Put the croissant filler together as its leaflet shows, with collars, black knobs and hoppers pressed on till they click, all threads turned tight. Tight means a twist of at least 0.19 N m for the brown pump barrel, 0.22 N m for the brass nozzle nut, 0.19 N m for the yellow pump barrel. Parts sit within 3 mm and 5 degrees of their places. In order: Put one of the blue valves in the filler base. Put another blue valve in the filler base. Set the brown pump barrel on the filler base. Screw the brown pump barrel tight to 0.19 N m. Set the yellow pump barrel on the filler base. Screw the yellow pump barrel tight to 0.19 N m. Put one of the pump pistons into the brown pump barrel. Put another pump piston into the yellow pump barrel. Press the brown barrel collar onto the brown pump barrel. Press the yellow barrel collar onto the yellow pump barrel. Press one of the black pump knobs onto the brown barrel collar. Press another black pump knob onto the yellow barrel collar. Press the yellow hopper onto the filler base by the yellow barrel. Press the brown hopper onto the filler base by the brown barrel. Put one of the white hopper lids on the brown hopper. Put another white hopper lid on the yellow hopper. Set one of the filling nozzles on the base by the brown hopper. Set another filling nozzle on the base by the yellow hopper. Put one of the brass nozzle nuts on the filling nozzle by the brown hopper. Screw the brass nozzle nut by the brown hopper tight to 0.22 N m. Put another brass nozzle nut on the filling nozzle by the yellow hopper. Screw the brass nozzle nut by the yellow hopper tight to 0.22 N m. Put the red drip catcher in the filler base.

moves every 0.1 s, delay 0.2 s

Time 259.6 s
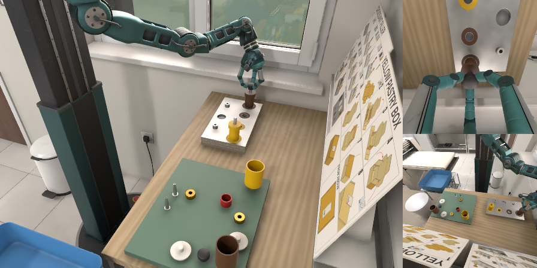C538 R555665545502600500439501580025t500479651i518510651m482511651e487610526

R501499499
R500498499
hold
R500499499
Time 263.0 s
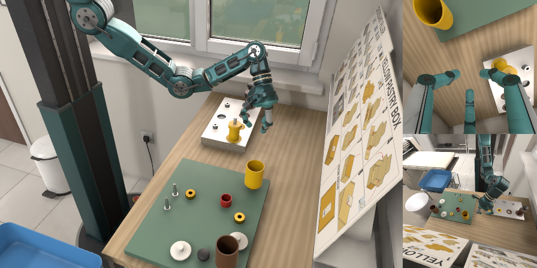C538 R550659459500600501471499596045t500470652i527516653m473515652e484629480

R483502447500507500500
R481502447500506500500
R479502448499506500500
R478502448499507500500
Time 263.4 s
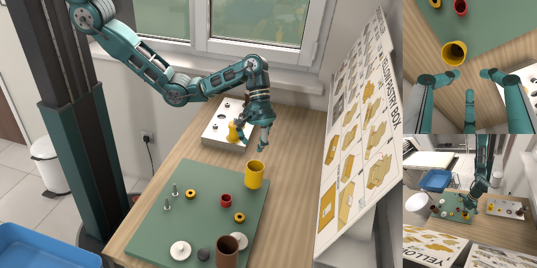C538 R544660439500600500479500598045t500470652i527516653m473515652e482630471

R476501449500507500500
R474501450500507500500
R472502451500507500500
R472502451499506500500
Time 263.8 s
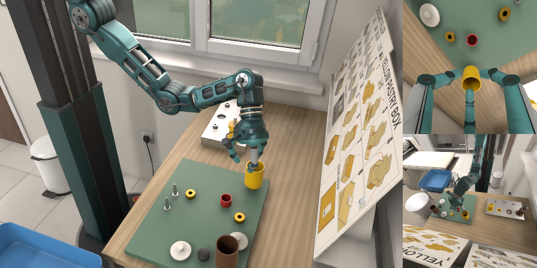C538 R535661418500600500488500599045t500470652i527516653m473515652e478630461

R471502451499506500500
R471501452500507500500
R471501452500507500500
R471501451499506500500
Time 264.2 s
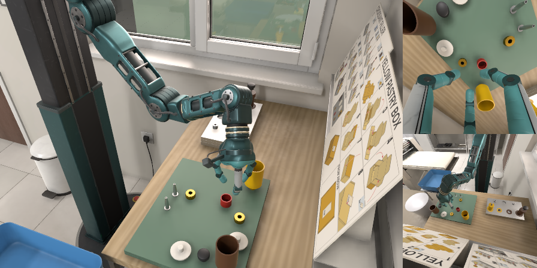C538 R523662397500600500498500600045t500470652i527516653m473515652e473629450

R470502452499506500500
R471502452500507500500
R475511459500506500500
R482528471499504500500
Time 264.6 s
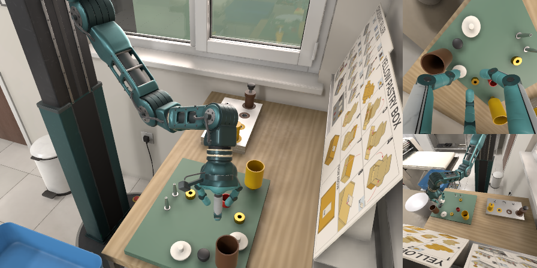C538 R509662374500600500508500600045t500470652i527515653m473515652e467623436

R490542484499502500500
R496548494
R500543500
R501532501
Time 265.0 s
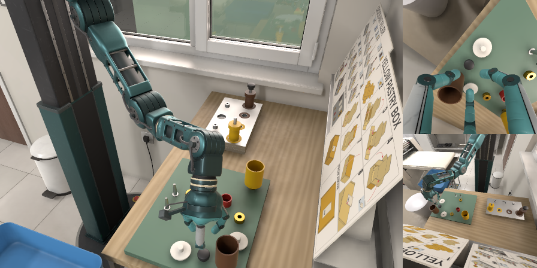C538 R502675363500600501514499599045t500470652i527515653m473515652e464622433

R501517501
R500507500
hold
hold
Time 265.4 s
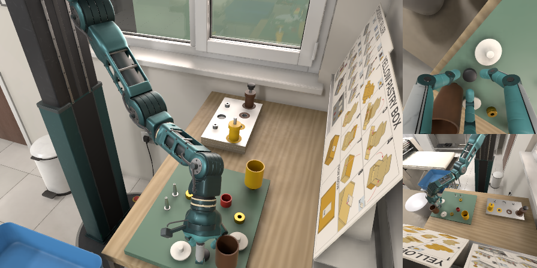C538 R502686364500600500514500599045t500470652i527515653m473515652e464622433

hold
R501502500
R502506500
R501509500
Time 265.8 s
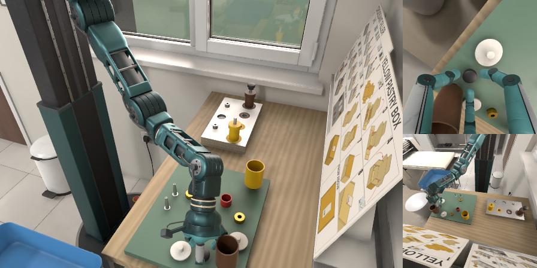C538 R502687364500600500514500599045t500470652i527515653m473515652e464622433

R500511500
R500509500
R500506500
hold
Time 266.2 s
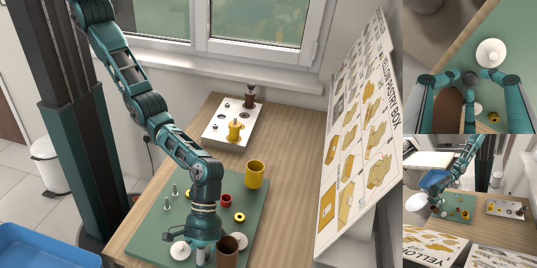C538 R502691364500600500514500599045t500470652i527515653m473515652e465621432

hold
hold
Rt500505500i495497500m504498500
hold
Rt500505500i495497500m504498500
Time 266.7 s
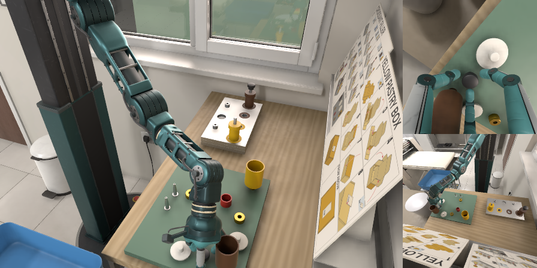C538 R502692364500600500514500599045t500470652i527515653m473515652e465621432

Rt500505500i495497499m504498500
Rt500505500i495497500m504498500
Rt500505500i495497500m504498500
Rt500501500i499500500m501499500
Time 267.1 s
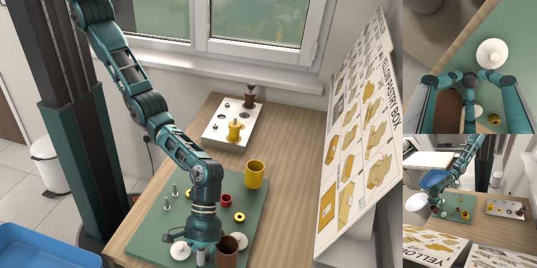C538 R502692364500600500514500599032t500477652i521512653m478513652e465621432

R500499501t500506497i492496496m507496497
R500494503t500512494i485491491m515491492
R501488507500499500500t500517492i479488488m521488489
R502484521500497500500t500515493
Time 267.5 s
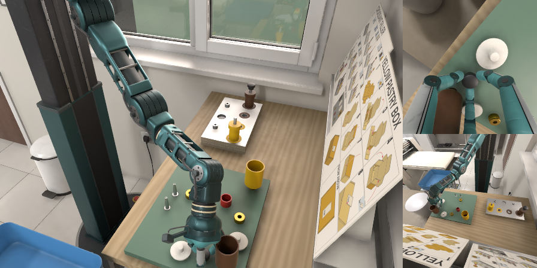C538 R502691364500600500514500599028t500479652i519511653m479512652e464622433

R502483536500494500500i481489489
R502484549500492501500
R503484554500491501500
R503486557501491500500
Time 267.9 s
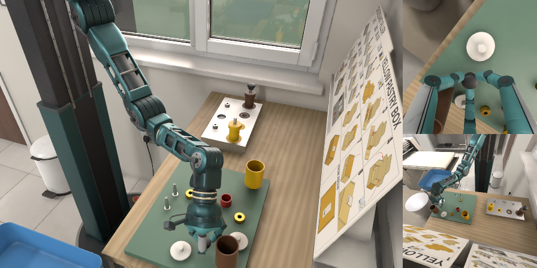C538 R503686372500600500509500600026t500479652i518510652m480511652e462630440

R503487557501491500500
R503487557501491500500
R505487556501491501500
R506487556501491501500
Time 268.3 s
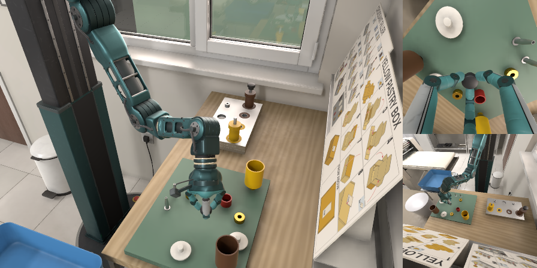C538 R505679397501600499495501600026t500479652i518510652m480511652e456644458

R508487556501490500500
R510487556501490500500
R512486556501490501500
R514486555500490501500
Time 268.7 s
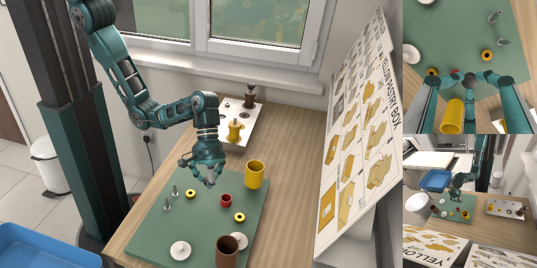C538 R507673421501600499481501598026t500479652i518510652m480511652e454648469

R515486554500490500500
R517486554501490500500
R519485553501490500500
R522485552501490500500
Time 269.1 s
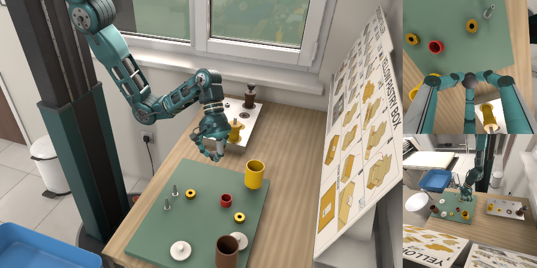C538 R513668441500600499469501595026t500479652i518510652m480511652e456649475

R524485551501490500500
R524486550501490500500
R523487550501490500500
R523490549500490500500
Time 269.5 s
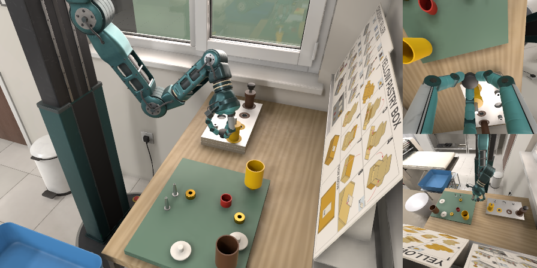C538 R523661465500600499454501589026t500479652i518510652m480511652e465645486

R521493544500491500500
R514501530501494500500
R508508516501497500500
R503507505
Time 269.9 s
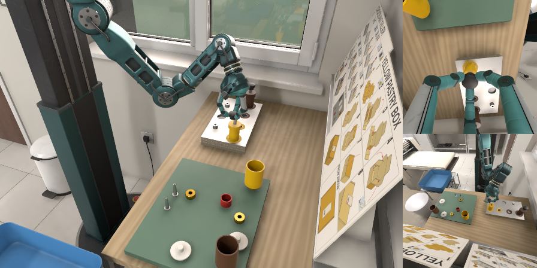C538 R532657484500600499443501582026t500479652i518510652m480511652e471641494

hold
hold
R500500500
hold
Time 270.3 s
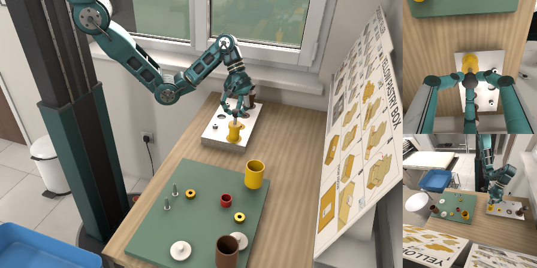C538 R533660487500600500441500581026t500479652i518510652m480511652e471641494

R499501500
R498502499500499499500
R499504498
R499505499
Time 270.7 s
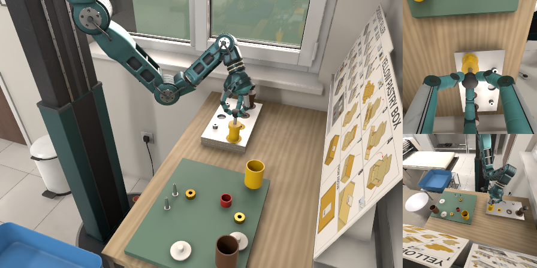C538 R533660487500600500441500581026t500479652i518510652m480511652e470641494

R500506500
R500506500
R500505500
R500504500
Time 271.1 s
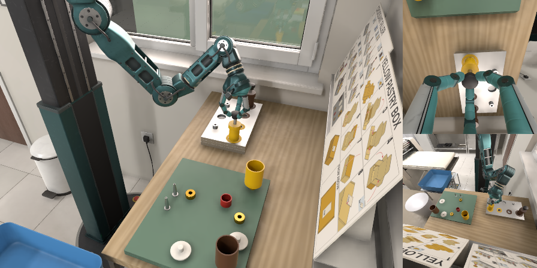C538 R533662486501600500441500580026t500479652i518510652m480511652e469643494

hold
hold
hold
R500502500t500524487i470483480m530482479
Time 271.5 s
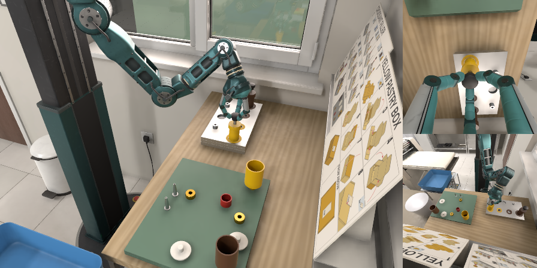C538 R533663486501600500441500580026t500479652i518510652m480511652e468643494

R500504500t500534477i459477464m541476464
R499507500t500535476i458476462m542476462
R498510500
R498514500i459477463
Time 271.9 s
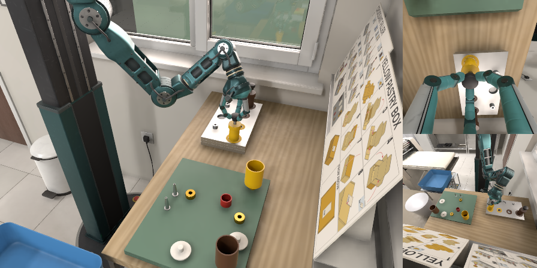C538 R533664486501600500441501581025t500481651i518510651m481511651e468643493

R498517500i459477463
R498519500
R498521500
R498522500
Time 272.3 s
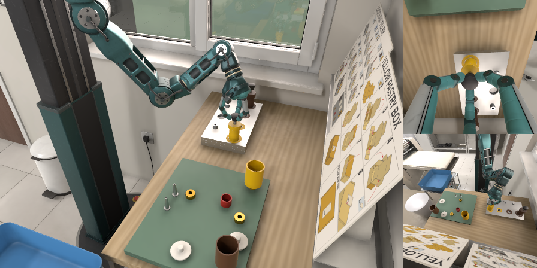C538 R533665486503600500441502581025t500481651i517510650m481511651e467644493

hold
R498518500m542476464
R499513500
R499509500
R500504500
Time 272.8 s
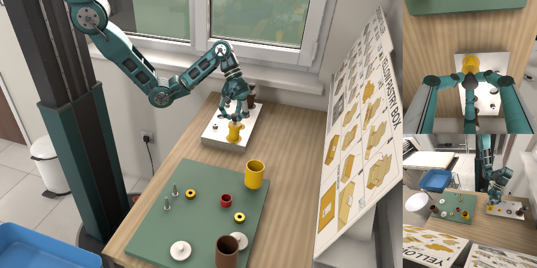C538 R533665486503600500441502581025t500481650i517510650m480511650e467644493

R500501500
R500498500
hold
hold
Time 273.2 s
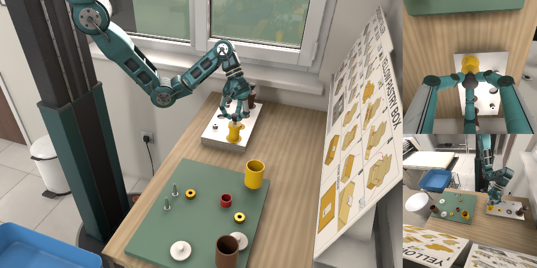C538 R533665486501600500441501581025t500481650i517510650m481511651e467644493

hold
hold
R500499500500501500500t500527485i467481475m534480476
Rt500510496i487493494m513492494
R500500500t500499500i500500501m500500501
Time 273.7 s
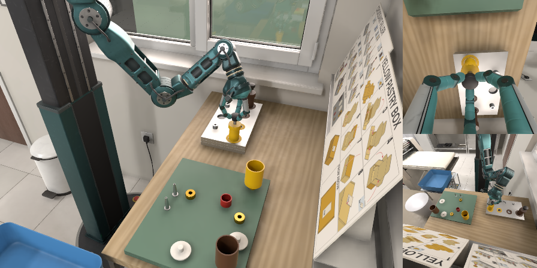C538 R533664486501600500441500581025t500481651i517510651m481511651e468643494

Ri501500500m499500500
Rt500499499i501500499m499501499
Rt500499499i501501499m499501499
Rt500495500i505503500m496502500
Rt500492501i507504500m495503500
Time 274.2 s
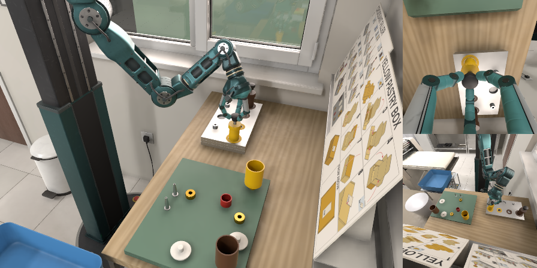C538 R533664486501600500441500581030t500478651i520511652m478513652e468643494

Ri506503501m496502501
R500498500
R500490499t500492501i507504501m494503501
R502482495t500487501i511506501m490506501
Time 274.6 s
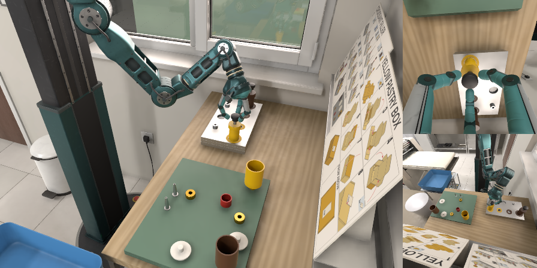C538 R533664486501600500441500581043t500470652i526515652m474515652e468643494

R511483481500499500500i510506500m490506500
R519490466500497501500
R524497457500497501500
R525501454500497500500
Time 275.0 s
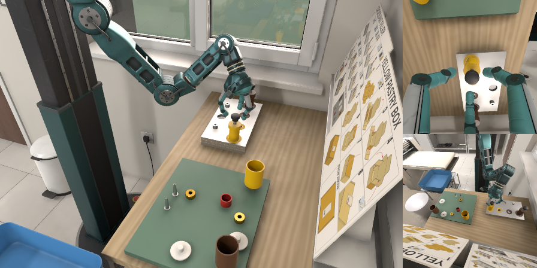C538 R536658482501600500440500580065t500458653i535520653m465520653e473640490

R523504453500497499500
R519504453500496499500
R514505451500496499500
R508505450500496499500
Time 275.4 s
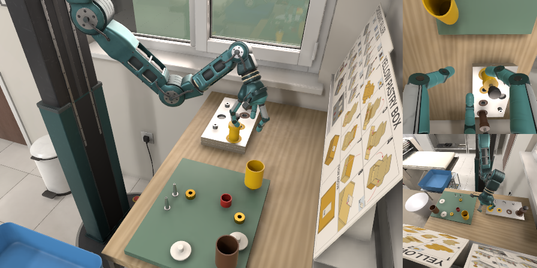C538 R544659465500600500437500578069t500457653i537521652m463521652e478636483

R500506449499495499500
R494506450499495500500
R490509454500496500500
R490511461500497499500
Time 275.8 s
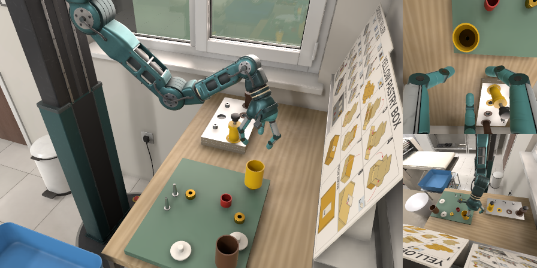C538 R548661444500600500432500574069t500457653i537521652m463521652e479633472

R493514476
R497513490499499500500
R500509498
hold
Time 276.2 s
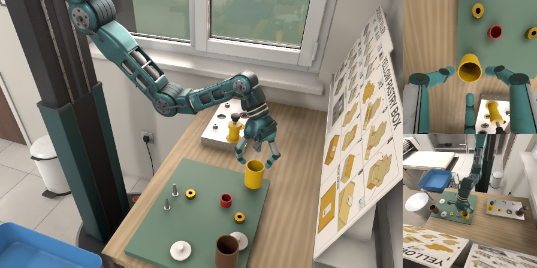C538 R544665428500600500429500570069t500457653i537521652m463521652e476634464

R500501500500500500500
hold
hold
R500503500
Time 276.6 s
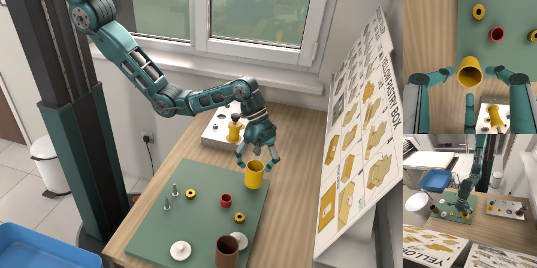C538 R544667427500600500429500570069t500457653i537521652m463521652e475634464

R500508501
R500513501
R500515500
R500512500
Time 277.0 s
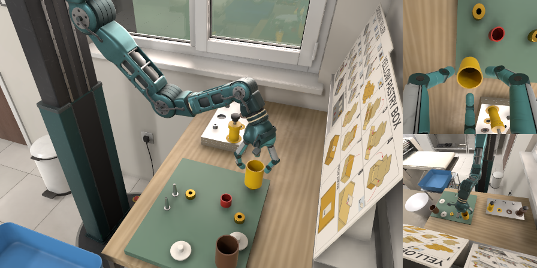C538 R544670427500600500429500570069t500457653i537521652m463521652e474635465

R500509500
hold
hold
hold
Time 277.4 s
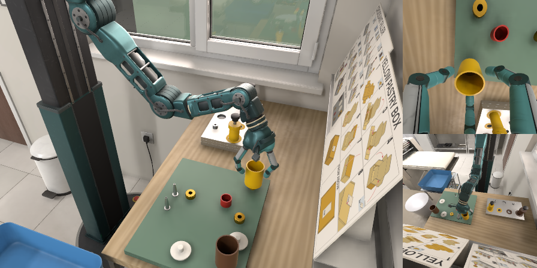C538 R544674427500600500429500570069t500457653i537521652m463521652e473636465

Rt500505500i496498500m504498500
hold
Rt500505500i496498500m504498500
Rt500505500i496498500m504498500
Rt500505500i496498500m504498500
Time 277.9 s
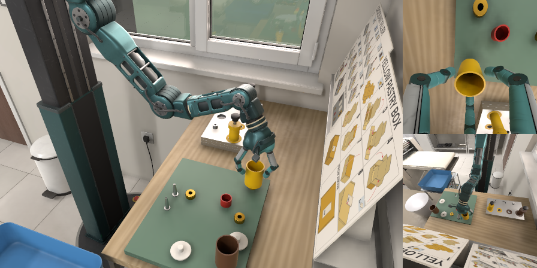C538 R544674427500600500429500570063t500461653i535520652m465520652e473636465

Rt500505500i496498500m504498500
Rt500502500i496498500m504498500
R500498500t500508497i490494497m510494497
R501489501t500516494i480489492m520489492
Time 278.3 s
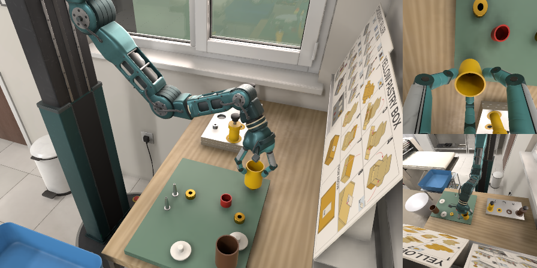C538 R544674427500600500429500570055t500466653i531518653m469518653e473636465

R504480503t500523491i472484487m528484487
R516479514
R528483526i474485488
R537488534500499500500
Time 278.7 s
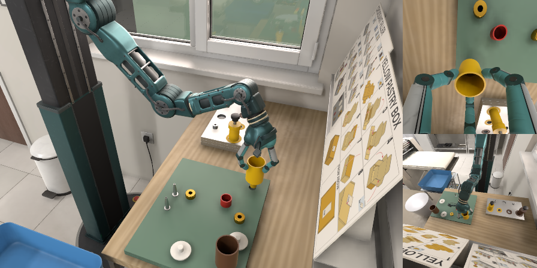C538 R547668430500600500429500570051t500467652i530517652m470517652e476633465

R539492537
R538494538500499500500
R535494539
R527494544
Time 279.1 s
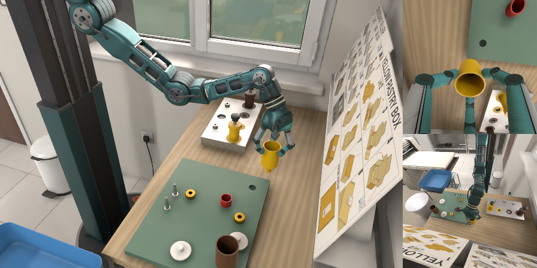C538 R560665442500600500428500569051t500467652i530517652m470517652e485626470

R517494549
R503495551
R491494551
R479496549
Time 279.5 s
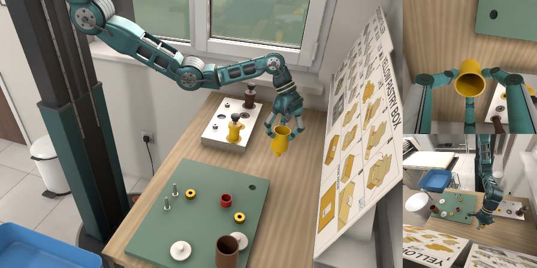C538 R571662461500600500428500569051t500467652i530517652m470517652e493617479

R473495545
R468496542
R465497540
R463498540500501501500
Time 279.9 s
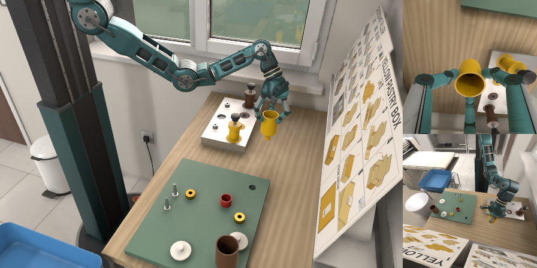C538 R560660483501600500428501569051t500467652i530517652m470517652e486627492

R464499539
R467501537
R470504532
R480508521
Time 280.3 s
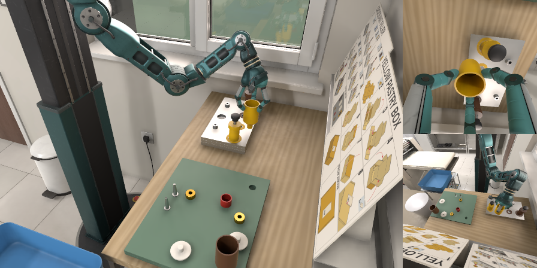C538 R546660500501600500428501570051t500467652i530517652m470517652e477635500

R490511510
R497508503501501500500
hold
hold
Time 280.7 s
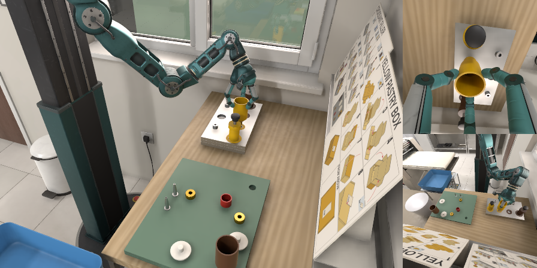C538 R540663506500600500429500570051t500467652i530517652m470517652e472639502

hold
R500502499
R501504499
R500505499
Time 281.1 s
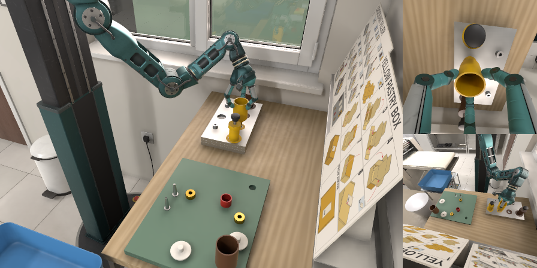C538 R540664506500600500429500570051t500467652i530517652m470517652e472639502

R500505500
R500505500
R500505500
R500505500
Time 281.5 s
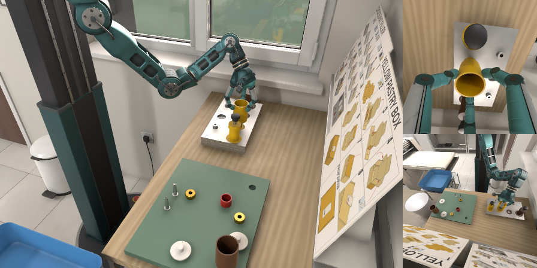C538 R540666506500600500429500570051t500467652i530517652m470517652e472639502

R500505500
R500503500
hold
hold
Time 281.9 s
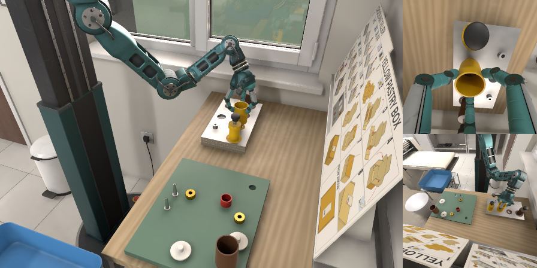C538 R540668506500600500429500570051t500467652i530517652m470517652e471640502

R500502500t500525490i470482484m531482484
R500504500t500530486i464479478m536478478
R499507500t500531485i463479477m537478477
R498510500m537478477
R498514499m537478477
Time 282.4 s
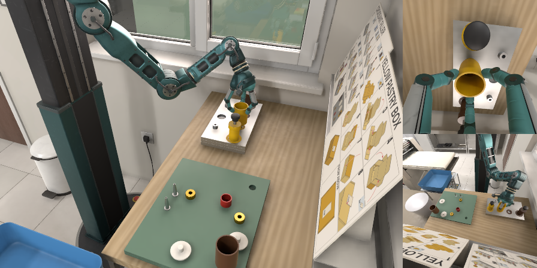C538 R540669506501600500429500570050t500468652i529517651m470517652e471640502

R497518499
R497520500
R497522500
R497522499
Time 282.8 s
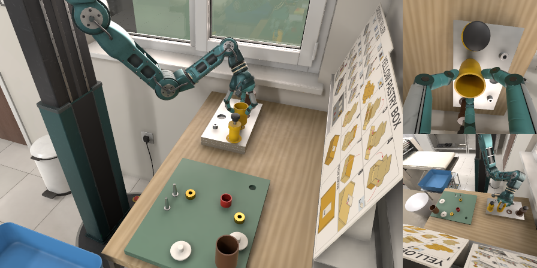C538 R540669506502600501429501570050t500468651i529517651m470517651e470641501

hold
R498518499i464479481m537478479
R498513500
R499509500
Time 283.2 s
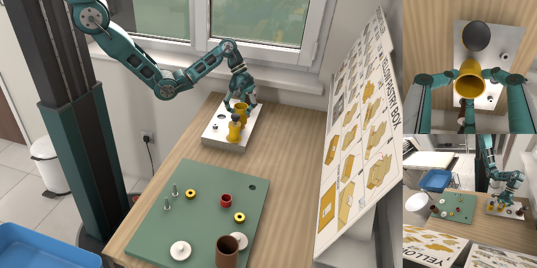C538 R540670506503600501429502570050t500468651i529517650m470517651e470641501

R499504500
R500500500
R500498500
R500497500
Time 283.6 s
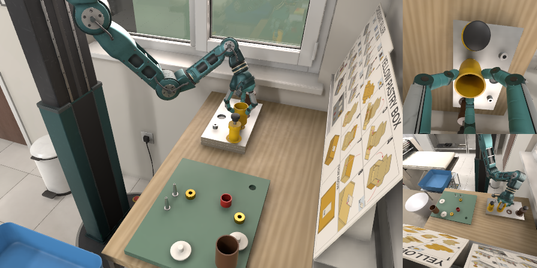C538 R540669506501600500429500570050t500468651i529517651m470517651e470640502

Ri463479478
hold
hold
R499499500
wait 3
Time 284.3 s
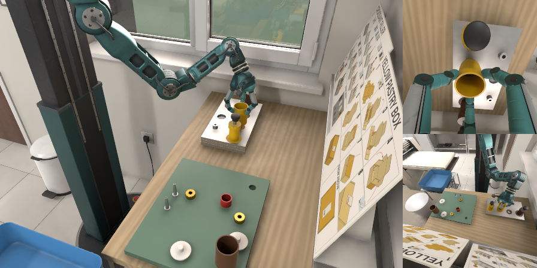C538 R540669506500600500429500570050t500468651i529517651m470517651e470640502

Rt500519493i476486489m524486489
R500498500t500503499i495497499m505497499
Rt500499500i501500500m499500500
Rt500499500m499501500
Rt500499500i501501500m499501500
Rt500498500i501501500m499501500
Rt500493500i505503500m495503500
